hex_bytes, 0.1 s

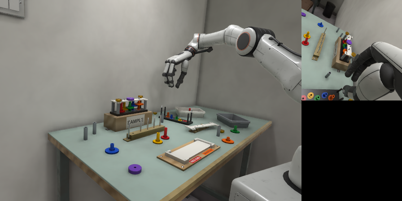R 133 68 987, -8 100 -4, -88 -9 -46, 20, tips 21 46 177, 33 88 178, 9 87 177, -14 57 94, -30 56 85. Base. Camera 1065, 1 17 99, 100 -7 0

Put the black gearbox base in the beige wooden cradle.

80C7F5874800800800DA1800800800800800800800800800800800800800800800800800800
